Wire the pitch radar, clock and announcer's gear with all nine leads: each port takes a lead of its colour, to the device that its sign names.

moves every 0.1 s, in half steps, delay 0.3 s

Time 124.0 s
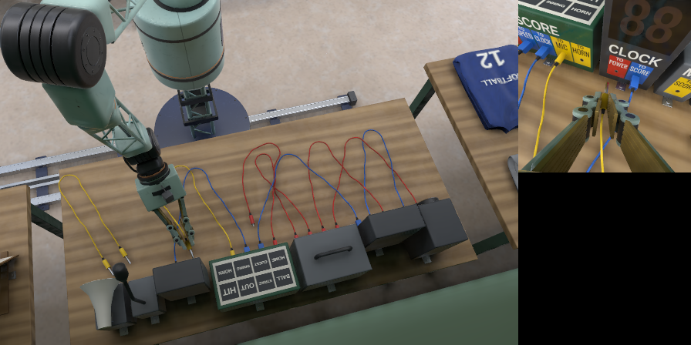C567 R444808322528576442410500457012e419629357

R394512468500520500500
R412534463499518501500
R437548459500514503500
R463544466499510504500
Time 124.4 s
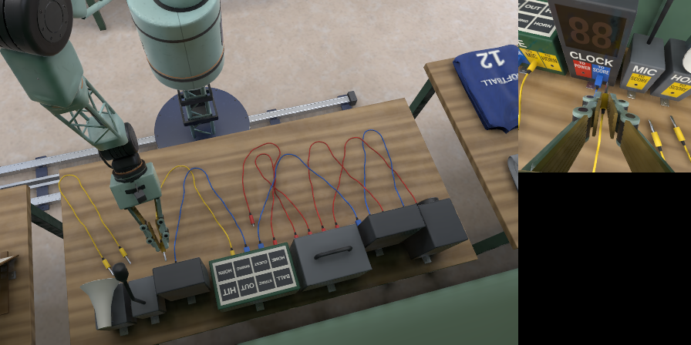C567 R425801318522576439405501468012e408618364

R483532477
R495516490
hold
hold
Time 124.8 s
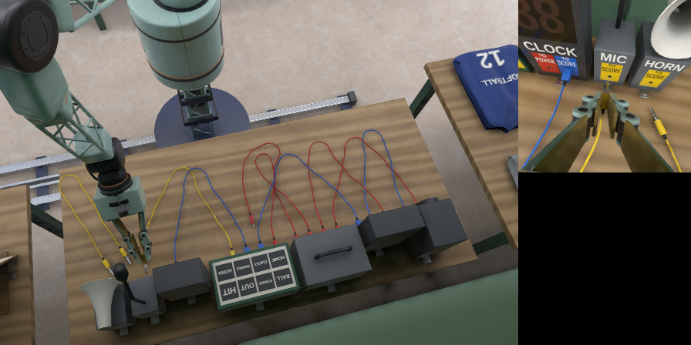C567 R413809311517577438403501475012e399626363

hold
R504500484
R506500473
R507500474
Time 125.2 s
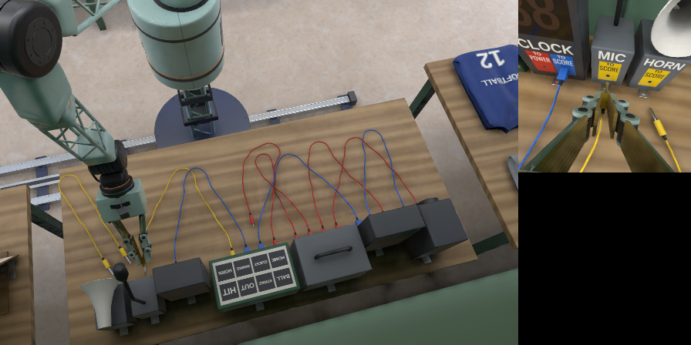C567 R413810310515576437403500476012e400628362

R503498481
R505498483
R506500479
R504500484
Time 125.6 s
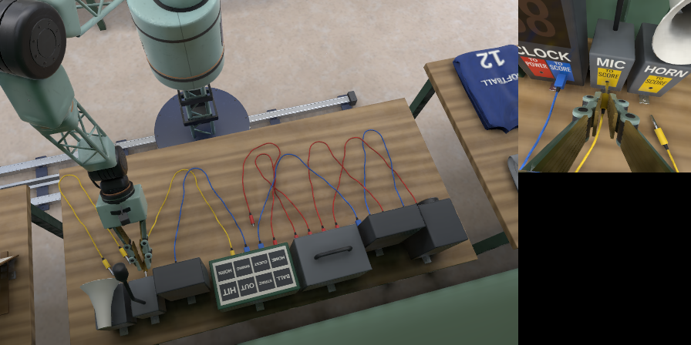C567 R414810305515577438403500476012e401628361

hold
R501500496
hold
hold
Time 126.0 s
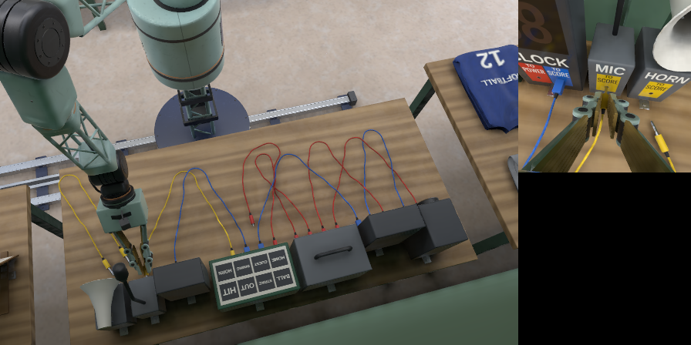C567 R414810303515577438403500476012e403627361

R502500489499500499500
R505500480
R505500474
R506498473
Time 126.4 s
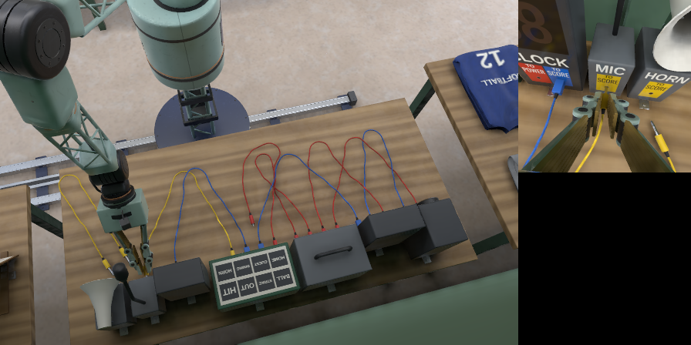C567 R415810303515577438403500476012e403628361

R509500467
R508500464
hold
hold
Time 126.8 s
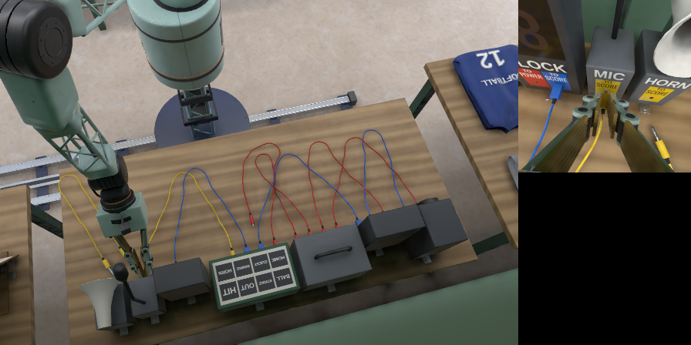C567 R415810299515578439403500476012e404627361

R502500491
R500500503
R500500503
R500500503
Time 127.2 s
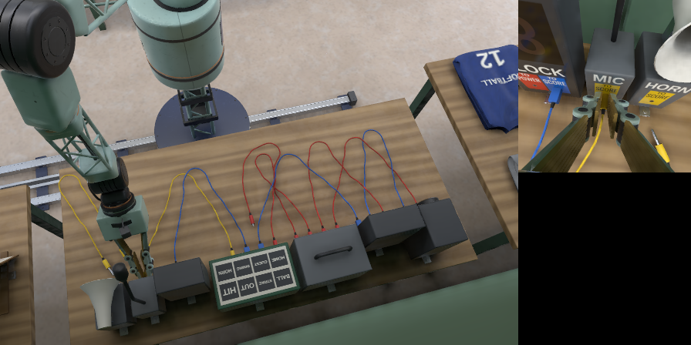C567 R415810298515578439403500476012e406627360

hold
hold
R500500503500500500514
R501500501
